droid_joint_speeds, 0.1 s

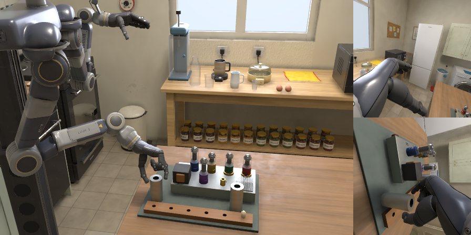R joints -12 -20 -11 112 -45 -64 11, 369 -216 101, 8 -57 -82, 99 14 0, 34, tips 16 14 124, 15 81 125, 6 44 74, -10 40 66, -21 39 60. L joints 82 39 -14 133 83 -92 42, 365 308 512, 58 -60 -55, -81 -44 -38, 96, tips 15 12 123, 21 -106 124, 4 -106 125, -13 -107 122, -28 -104 102. Torso joints 750. Base. Camera 281 -1220 797, 15 89 -42, 99 -17 -2

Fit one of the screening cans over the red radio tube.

[0.00, -0.01, 0.01, -0.14, -0.05, 0.12, 0.11, 0.70, -0.001, 0.014, 0.000, 0.000, -0.013, 0.000, 0.000, 0.000, 0.000, 0.000, 0.000, 0.000, 0.000, 0.000, 0.000, 0.00, 0.00, 0.00, 0.00, 0.00, 0.00, 0.00, 0.00, 0.000, 0.000, 0.000, 0.000, 0.000, 0.000, 0.000, 0.000, 0.000, 0.000, 0.000, 0.000, 0.000, 0.000, 0.000, 0.000, 0.000, 0.000, 0.00]
